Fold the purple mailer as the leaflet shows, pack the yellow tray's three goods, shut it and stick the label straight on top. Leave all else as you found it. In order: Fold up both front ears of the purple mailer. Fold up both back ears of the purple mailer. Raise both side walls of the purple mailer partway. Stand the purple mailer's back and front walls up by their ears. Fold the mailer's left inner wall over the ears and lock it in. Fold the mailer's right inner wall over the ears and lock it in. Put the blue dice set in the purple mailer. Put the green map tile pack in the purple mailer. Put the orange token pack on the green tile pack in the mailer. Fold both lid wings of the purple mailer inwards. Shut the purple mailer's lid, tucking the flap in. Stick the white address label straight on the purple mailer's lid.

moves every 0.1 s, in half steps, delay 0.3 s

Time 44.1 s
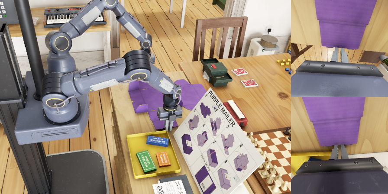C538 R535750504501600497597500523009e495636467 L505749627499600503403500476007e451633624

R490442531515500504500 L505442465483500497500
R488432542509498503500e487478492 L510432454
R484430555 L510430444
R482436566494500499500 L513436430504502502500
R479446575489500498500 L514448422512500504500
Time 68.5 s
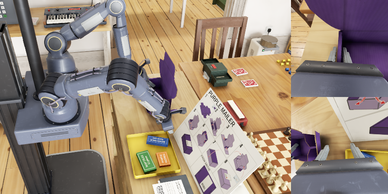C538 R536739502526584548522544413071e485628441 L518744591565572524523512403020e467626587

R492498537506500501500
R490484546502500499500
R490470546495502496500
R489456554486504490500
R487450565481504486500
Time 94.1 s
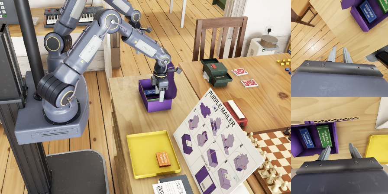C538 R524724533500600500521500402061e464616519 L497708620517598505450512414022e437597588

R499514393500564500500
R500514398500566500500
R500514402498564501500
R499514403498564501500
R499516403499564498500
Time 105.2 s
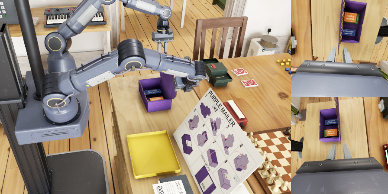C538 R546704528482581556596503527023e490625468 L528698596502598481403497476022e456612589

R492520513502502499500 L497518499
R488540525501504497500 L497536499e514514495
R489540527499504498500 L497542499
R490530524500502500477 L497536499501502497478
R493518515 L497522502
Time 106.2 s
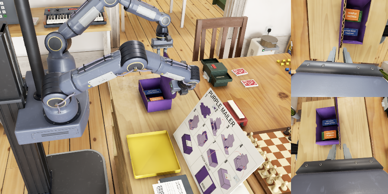C538 R543714534484581557597502524015e491628471 L528708596502598481403497476015e458615589

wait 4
L498496501
hold
hold
hold
R487500499501522497500 L492498498501476497500
R474500498501550494500 L485498496501450494500
R461500500499574496500 L482498491502426496500
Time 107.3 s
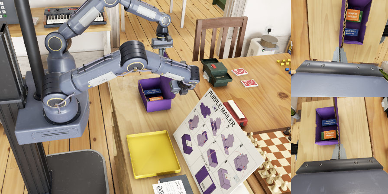C538 R543714534484581557597502524002e491628470 L528708596502598481403497476002e458615589

R459500507500590500500 L484500487502408499500e481472452
R457500515498598501500 L487500485500398500500e487478439
R462502522498596501500 L489500484500400500500e492484432
R468502524500584500500 L491500484499412498500e496492435
R475502524502572499500 L494500485499424498500e498498438
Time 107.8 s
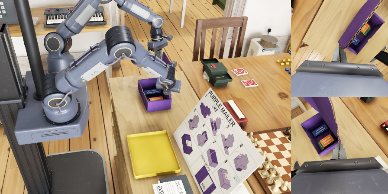C538 R536714535523581555593500462002e481613467 L525708594515598488436501423002e453608583

R480504524502566499500e429488647 L495500486499432498500e499502440
R481506525504564492500e427504641 L493500486499434491500e495500440
R482510523507560485500e437520619 L487504485500438486500e485496440
R481516511508540477500e485524559 L478506486501458477500e475486461
R481520501508518470500e532526512 L473510489504482471500e468476493
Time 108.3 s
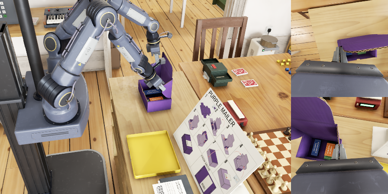C538 R528714541555579526543500409002e462602498 L523708590522598502506501400002e451605566

R483522497510506466500 L472514491506496467500
R482526495510500462500 L465520492510500462500
R479530498509498457500 L462524495513502459500
R482528498508494458500 L466524497514506464500e508504592
R488522496505490465500 L474520498513510469500e524518566
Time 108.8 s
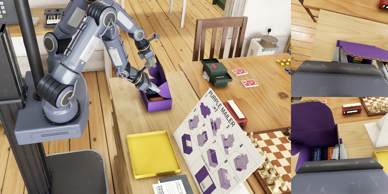C538 R523718542579559516519502402002e460608512 L517711587547587513531498405002e444600560

R494514495501492477500 L486512497507508483500e520516532
Le511508512
L498500497
hold
hold
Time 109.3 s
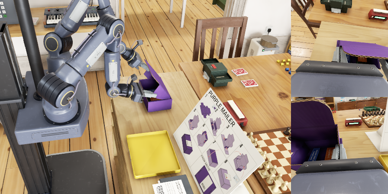C538 R520725541591533524526500403002e466627527 L511715587570569518525500403002e445600578

hold
hold
L499500496
hold
hold
hold
L498500497500500500516
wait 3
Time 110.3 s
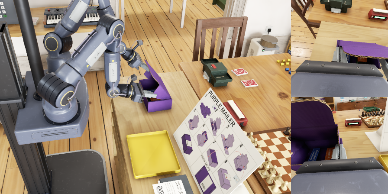C538 R520725541591533524525500403002e466627527 L511715586570569518526500403002e445600578

hold
R497498499
L493492500
L478476496
L463460499
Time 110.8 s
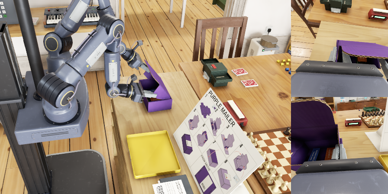C538 R520725541591533524525500403002e466627527 L511716586570569518525500403018e445601578

L458452510
L461456517503508508506
L474470518512526524500
L484478516521540537513
L489478512522550543500
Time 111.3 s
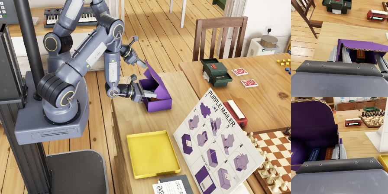C538 R520724541592532524525500403002e466627527 L504708587570569518525500403018e435594580

L491476508522554543512
L494474509524556542500
L498470504523556537508
L505466497522558531500
L515466487521562527507
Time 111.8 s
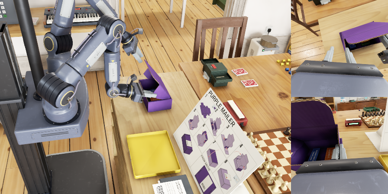C538 R520724541592533524525500403002e466627527 L500701591549587508484518403038e423589574

L527466476519566524500
L539472458516566520503
L555486432515560514500
L566502416511552509500
L563512415508540504500e560532456
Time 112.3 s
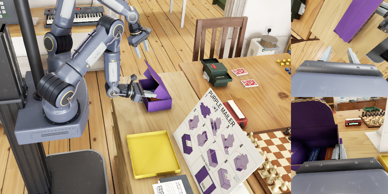C538 R520724541592533524525500403002e466627527 L503692589526596506428523434053e426590573

L546516426506528501500
L509516457502514499500
L479518483
L465520492
L467526491500498500500
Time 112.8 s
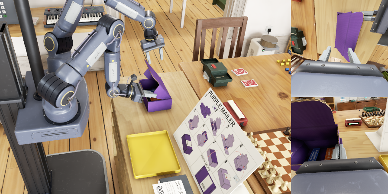C538 R520725541591533524525499403002e466627527 L519693570520598505406520474056e439596565

L470534492499498503500
L477540494499500506500
L483546497499500506500
L492546498499500506500
L500546500498500508500
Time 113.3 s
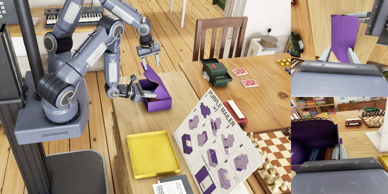C538 R519725541592532525526500403002e466628528 L513700566520598505405521476055e438596564

L508544504498500511500
L516540506496500515500
L522534507495498518500
L526528506494498526500
L523522506494500526500
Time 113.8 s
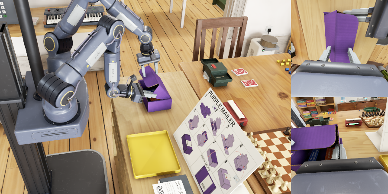C538 R519725541592532524526500403002e466628527 L513711566513599504404514476056e446601564

L515512504496500515500
hold
hold
hold
R496498501502500499511
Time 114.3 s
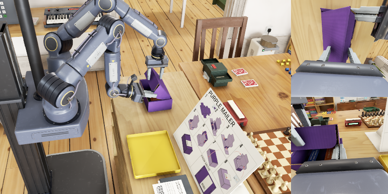C538 R520725541592533524525499403002e466627527 L518718568493600499403493476057e459612567

hold
hold
hold
hold
hold
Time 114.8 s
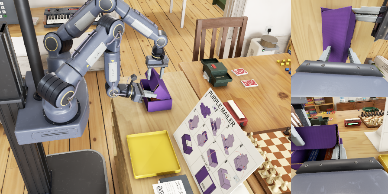C538 R520725541592533523524499403002e466627527 L518718568493600498403493475056e459612567

hold
R487494495
R468486486
R452480470 L496506501500500500500
R450478452501500502505 L492516498500502500500
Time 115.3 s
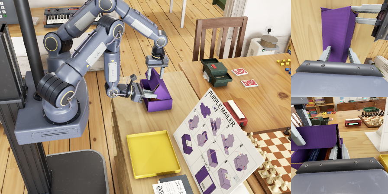C538 R519724541592532523525500403013e466628527 L518718568493600498403493475056e459612567

R482478432496500515500 L486530497503502486500e493492486
R528478415491502533508 L479538495509500467500e472474473
R550480397492502537500 L477534494510500462500e469472473
R549482388494502533500 L479530495508500465500
R546486383494502526500 L483524497506500477500
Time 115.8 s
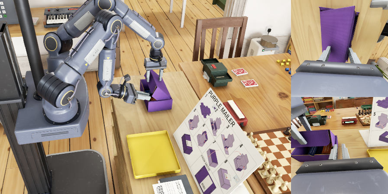C538 R512719528589540523525500403020e465621523 L517722568501600500403501476057e458612566

R540490379498502518505 L486520497504500485500
R522496378514506517500 L486518497
R501498378533514519500 L486514497499500506500
R481502389545520520500e480496356 L483510497496500519500
R466504402554524521504e472506376 L478506496493500532500
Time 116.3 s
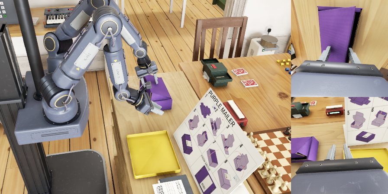C538 R525716497576562519522503403026e468602484 L513728567527596507407528477058e453607559

R458508412558526523500e466512385 L476510497490500538500
R458506415559526522500e465518397 L476512497489500540500
R457506413559526522500e469522417 L478514496491500536500
R455506414559526522504 L481514496495500528500
R455506414559526522500 L484512499495500518500
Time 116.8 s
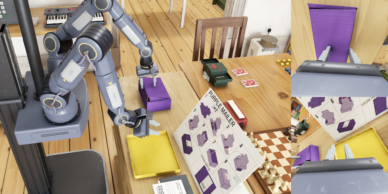C538 R519717468568564534497550413030e463602446 L510730566506600501403506477058e456610563

R455506414560526524500 L491508501
R456506409560526524500 L494506502
R463506397558526521504
R476510385546520514500 L496486505499496503500
R497512383531512506500 L495456511501488502500
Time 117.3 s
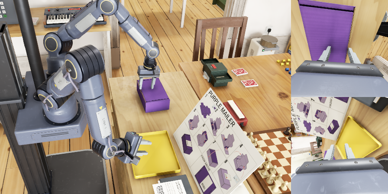C538 R508719443566554552465583457034e458609427 L507732565490599497403489477056e461615566

R512512380518506497500 L498442528503470498500
R519512377507504493500 L499448552504446495500
R520512396502502492500 L501460565504430495500
R516508425500500493503 L502468569505426494500e484484501
R511504456 L502470569505426494500e488488496
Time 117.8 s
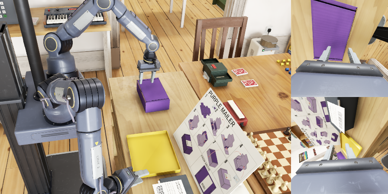C538 R506722410570541559455589491038e460626413 L507723569491600497409491460056e457610567

R505500482498502497500 L501470568505428494500
L499474562505436494500
L499482544505452497500
L499488527503470498500
hold
